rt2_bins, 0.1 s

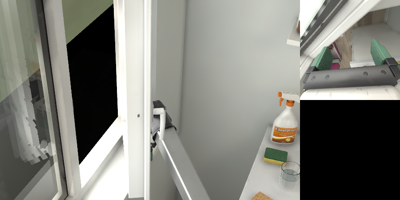R 698 -708 1060, 0 0 -100, 0 -100 0, 94. Camera 134 621 2366, 32 -74 -60, -91 -40 1

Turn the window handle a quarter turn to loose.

0 128 128 128 128 128 128 0
